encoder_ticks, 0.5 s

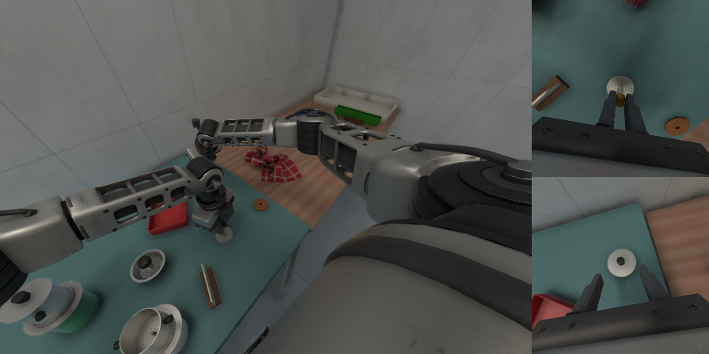R joints 72 31 -85 66 -123 48 36, 668 -191 84, 59 9 -80, 15 -99 0, 58. L joints 79 -10 -103 70 -97 76 111, 393 -121 48, 0 1 -100, 49 -87 0, 14. Torso joints 483. Base. Camera 104 -52 510, 56 -45 -70, -63 -78 0
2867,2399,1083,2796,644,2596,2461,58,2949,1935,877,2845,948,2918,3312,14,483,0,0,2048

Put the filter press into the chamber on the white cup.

2867,2399,1083,2796,644,2597,2462,58,3052,2028,951,3038,1004,3001,3519,7,483,0,0,2048
